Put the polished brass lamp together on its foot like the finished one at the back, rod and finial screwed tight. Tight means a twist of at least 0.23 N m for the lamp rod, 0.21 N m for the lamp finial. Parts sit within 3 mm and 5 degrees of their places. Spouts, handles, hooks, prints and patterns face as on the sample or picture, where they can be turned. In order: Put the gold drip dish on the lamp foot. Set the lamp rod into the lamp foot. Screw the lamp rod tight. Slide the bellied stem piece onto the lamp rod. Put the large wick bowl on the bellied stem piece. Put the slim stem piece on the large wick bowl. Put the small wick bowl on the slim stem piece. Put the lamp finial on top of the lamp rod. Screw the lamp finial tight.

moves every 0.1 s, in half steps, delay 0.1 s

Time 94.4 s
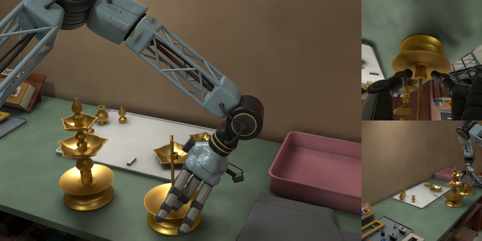C527 R494673485442581507486499401043t500466676i530624657m500532678r470625657e441550494

R500502500500500500500t500505500m500496500
R500500500t500505500m500496500
Rt500505500m500496500
Rt500501500m500496500
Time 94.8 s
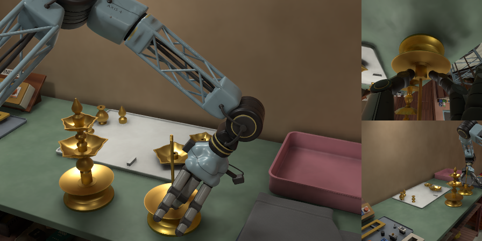C527 R495672485442581509484499401032t500471676i530624657m500527678r470625657e441550494

Rm500496500
Rm500496500
Rm500496500
Rt500502499m500499500
Rt500513496i500497503m500484494r500498502
Rt500524491i500493506m500468485r500494505
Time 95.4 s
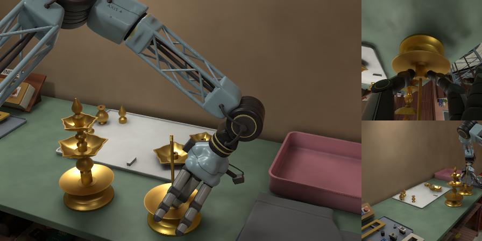C527 R495672484442581509484499401027t500472676i530624657m500522678r470625657e441550494

Rt500531486i500493506m500458476r500492507
Ri500492506m500459477r500492506
R500500498500502500500t500530487i500492506m500458477r500492506
R500504498500508500500i500492506r500492506
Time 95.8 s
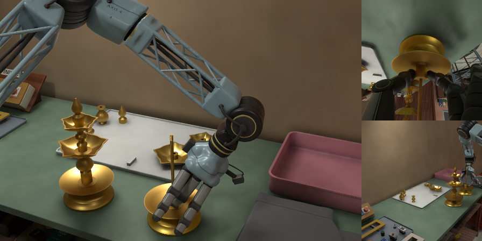C527 R494673485442581509484499401023t500474675i530616664m500520677r470616664e441550494

R500510498500516500500i500492505r500492505
R500514496500528500500i500492505r500492505
R498516496500536500500i500493504r500494504
R498516496500542498500i500493504r500493504
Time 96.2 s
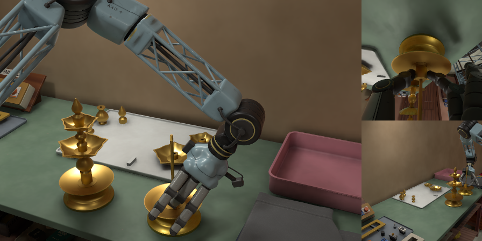C527 R494673485443581515473499404022t500475675i530607670m500520677r470607670e442549493

R498516496500540498500
R498516496498532500500i500495502r500497501
R500516498498522500500r500497501
R500516498498518500500i500496501r500497501
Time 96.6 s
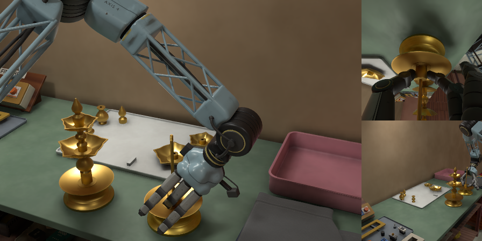C527 R494673484449581530449500414022t500475675i530599675m500520676r470600674e443545490

R500516498498516500500i500496502r500496502
R500516498498516500500r500496502
R500516498498516500500
R502502500500498500500
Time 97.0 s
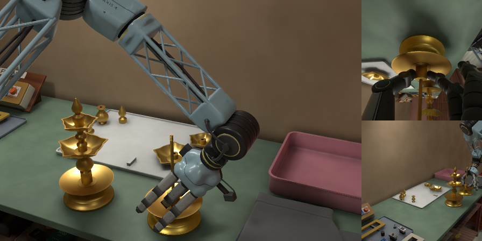C527 R494673484452581534442500419022t500475675i530595676m500520676r470596676e442544489

hold
hold
R500502500
hold
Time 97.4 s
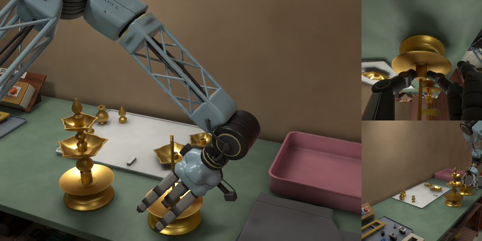C527 R494673484452581533443500418022t500475675i530594677m500520677r470595676e443544489

R500500500
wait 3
R500502500t500527489m500462480
Rt500513496m500481493
R500504500500498500500t500499500m500499500
R500500500500496500500m500500501
R506488497498484500500m500500499
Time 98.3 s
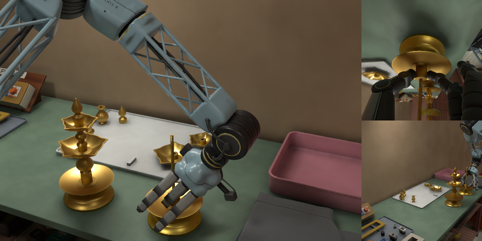C527 R494673484452581533443500418025t500473676i530594677m500522677r470595676e443543489

R515472493498468498500t500500499m500500499
R525450490498450496500t500499499m500501499e494496499
R531432491498436496500t500495500i500506497m500506500r500505497e488492501
R534418505496430496500t500491501i500517491m500511501r500517491e482486502
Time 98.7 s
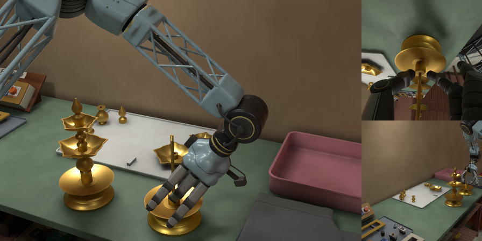C527 R498666482447582519466500406028t500472675i530595677m500523677r470595676e442543489

R530414525496428496500t500489501i500520488m500512501r500522486e473484505
R515424556499428494500t500493500i500519487r500517489e460488514
R498444582499430494500i500514489m500505500r500513490e452496523
R484466601501430494500i500510492r500509493e447506531
